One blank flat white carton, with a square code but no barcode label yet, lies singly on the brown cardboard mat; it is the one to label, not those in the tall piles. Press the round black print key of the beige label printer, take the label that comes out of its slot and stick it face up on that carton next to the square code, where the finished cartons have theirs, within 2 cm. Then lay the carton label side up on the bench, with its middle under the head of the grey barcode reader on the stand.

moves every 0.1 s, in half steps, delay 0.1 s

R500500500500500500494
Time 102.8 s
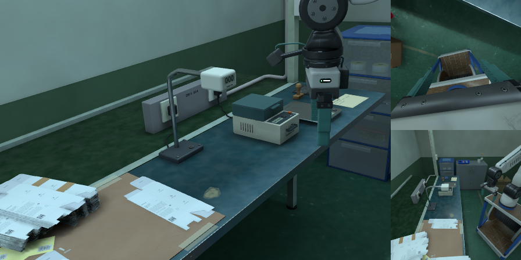C523 R554579426500600500517500599110

R502502512500502500500
R504506533500504500480
R505510557500506500500
R508514582500510500484
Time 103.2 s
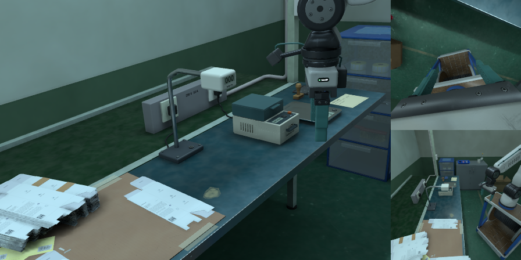C523 R555580434500600500520500598090

R510518598500512500500
R511518602502512500486
R511518602502512500500
R511518604502512500487
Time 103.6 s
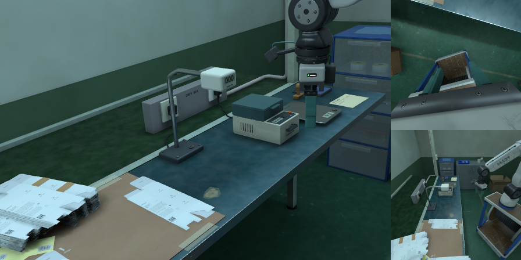C523 R557584456500600499529501596062

R511518604502512498500
R511518602502512498489
R509520602500512500500
R509522602500512500491
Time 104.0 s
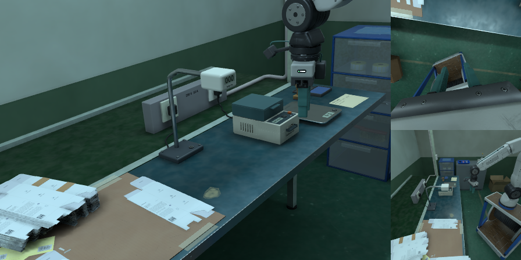C523 R559589479500600499538501593038

R511524602502512500500
R511524602502512500492
R509524602502512500500
R509524602502512498494
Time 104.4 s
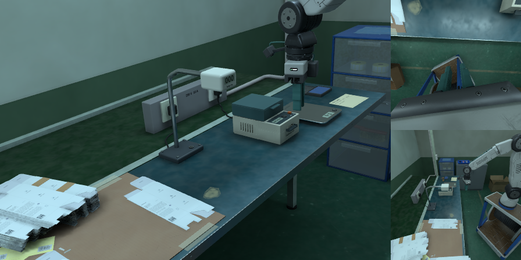C523 R561594502500600499546501589021

R509526600502510498500
R509528600502510500496
R509528600502510500500
R509528600500510500500
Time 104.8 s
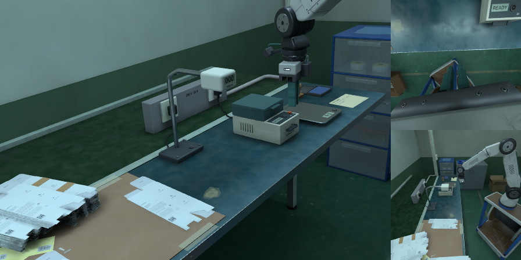C523 R564600524500600500553500585011

R510530598500510500500
R512530598502510500497
R510530598502510500500
R509532600502510500494
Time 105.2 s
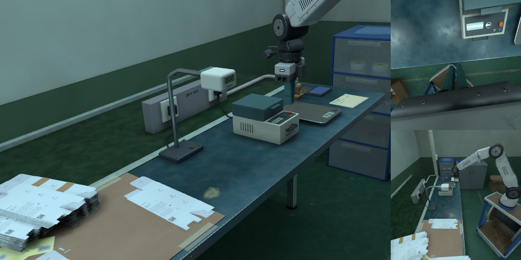C523 R566607546500600499560500580006

R510532598500510500500
R510530598500510500500
R509528586502508500500
R507522569502506500500
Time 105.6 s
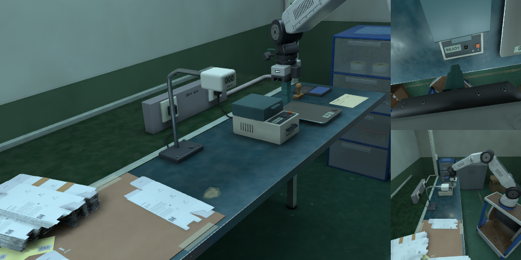C523 R568614568500600499565501576000

R505512543502504500500
R502506518
hold
hold
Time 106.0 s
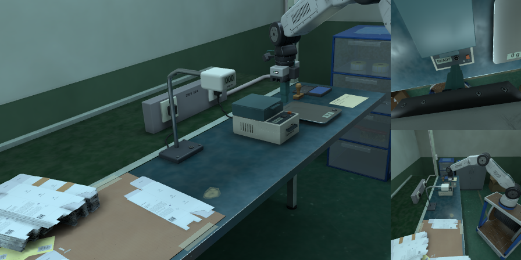C523 R568616574500600500567500575000

hold
hold
R500514500
R502528502
R502544502
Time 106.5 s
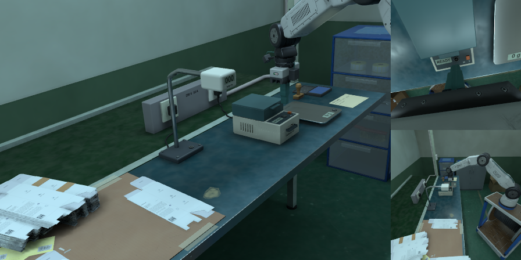C523 R568619574500600500567500575000

R502550502
R500544502
R500528502
R500520500
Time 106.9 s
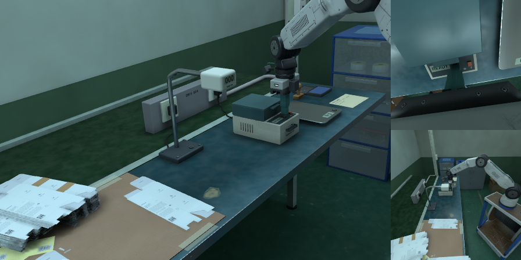C523 R568628574500600500567500575000

R500514500
R500506500
R500506500
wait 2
R505490495500500500512
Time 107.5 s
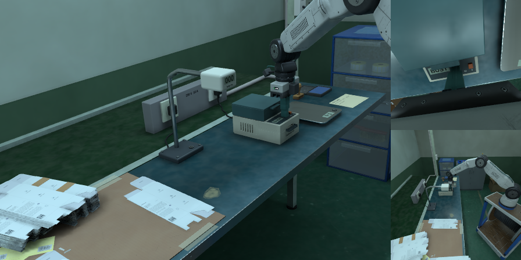C523 R568629574500600500567500575000

R512478483500500500537
R530482457
R540500439500500500539
R534520452
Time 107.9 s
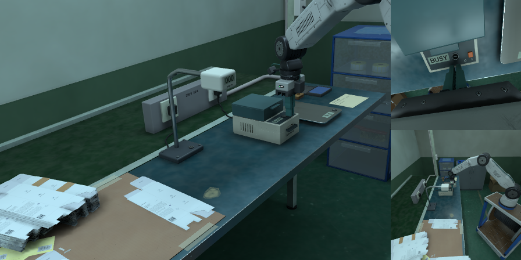C523 R574627566500600500567500575034

R519538474
R507530491
R502510498
hold
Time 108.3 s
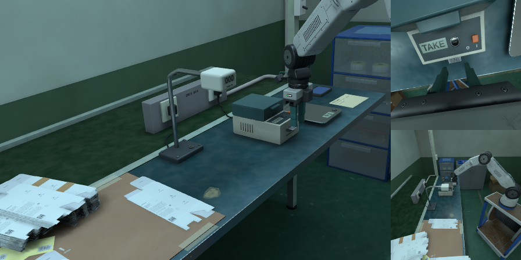C523 R577632563500600500567500575039

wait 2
R498508502
R498518504
R498522502
R500518500500500500497
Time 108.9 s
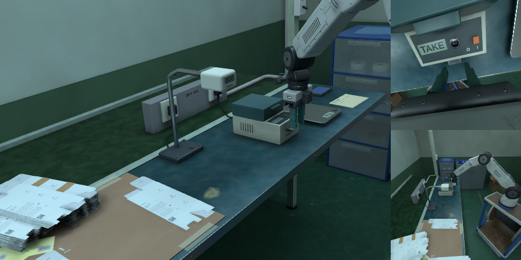C523 R577635563500600500567500575039

R500512500
R500506500
hold
R500500500500500500497
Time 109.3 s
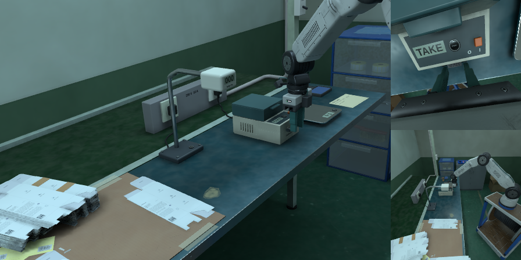C523 R576637563500600500567500575036

hold
R500500500500500500497
hold
hold
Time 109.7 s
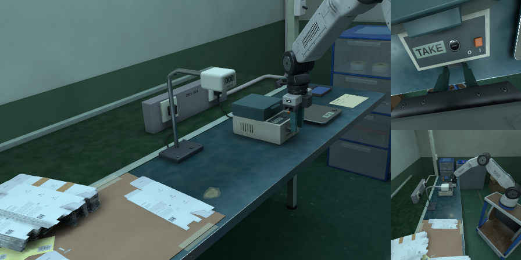C523 R576637563500600500567500575032

R506486485
R504476468
R479478447504502502496
R451490427505502507509
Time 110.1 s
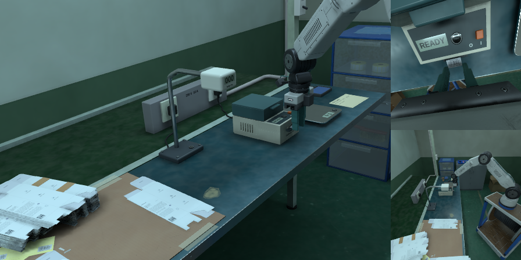C523 R576634559499600500567500574032

R438492417507500509500
R436494417507500509500
R434494417507500507500
R434494419507500507500
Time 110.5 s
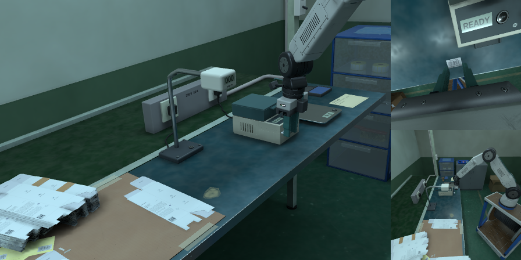C523 R563633540494600506567500574032

R432496417505500509500
R432496419505500509500
R429498420
R429500420502500502500
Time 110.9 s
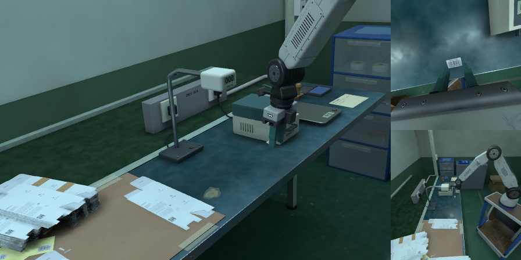C523 R548632522488599511568500574032

R427502422502500502500
R425502424
R425506426498500500500
R423508428496502498500
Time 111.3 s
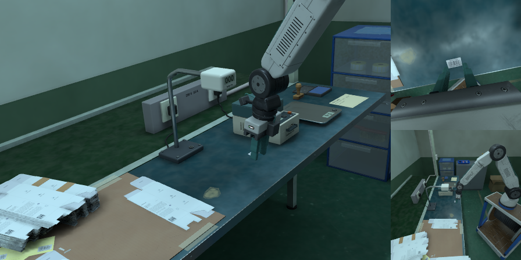C523 R531632504488598512568499574032

R420508429494502497500
R420510431493500495500
R420512433493500493500
R420514433491500493500
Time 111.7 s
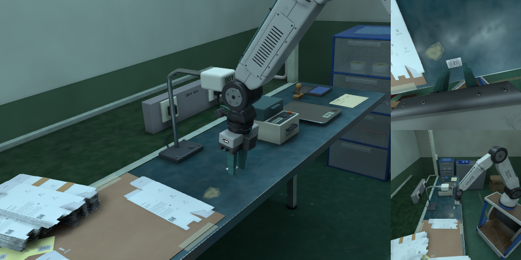C523 R513635488492599508568500573032

R420514435491500493500
R418514435491500491500
R418514435491500491500
R419514437491500493500
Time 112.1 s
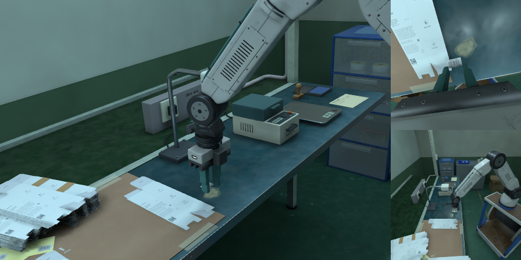C523 R495638473499600502568499573032

R432512447491500493500
R451508459493500495500
R473504478
R491500493500500500500
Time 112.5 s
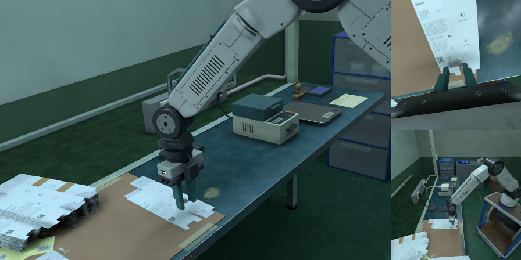C523 R482640463504600496568500573032

R498500500
R500500500
hold
hold
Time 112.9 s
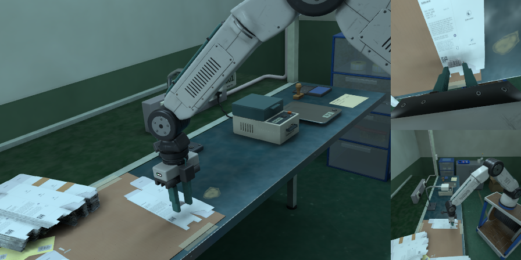C523 R481640462504600497568500573032

hold
R500516502
R500532502
R500534502
R500524500500502500510
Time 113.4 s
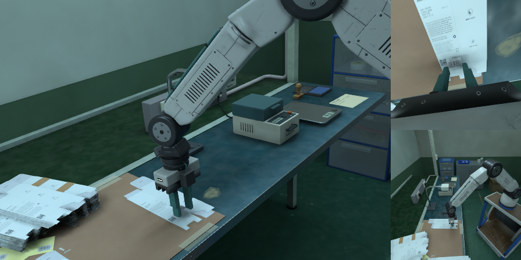C523 R481645463504600497569500573032

R502514500500502500506
R500504500500500500500
R500500500
hold
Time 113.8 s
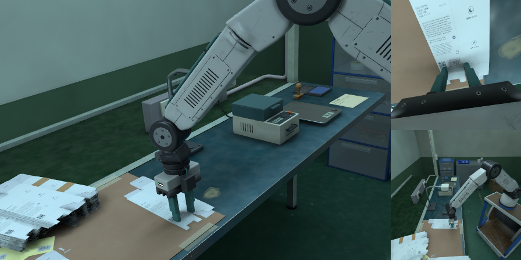C523 R481647463504600496569500572038

R503494510502500502500
R505488521503500504500
R506494529503500504500
R506506531505500505500
